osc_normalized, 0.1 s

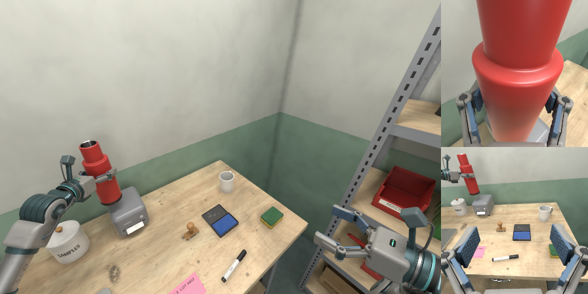R 233 -378 1273, 95 26 -14, 26 -97 -5, 96. L 776 84 1213, 83 -51 -22, -52 -85 0, 71. Base. Camera 119 -46 1629, 75 -41 -52, -48 -88 0

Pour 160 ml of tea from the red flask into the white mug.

[-0.002, -0.003, -0.001, 0.005, 0.000, 0.000, -1.00, -0.002, -0.003, 0.001, 0.005, 0.000, 0.000, -0.28, -0.011, -0.169, -0.048]
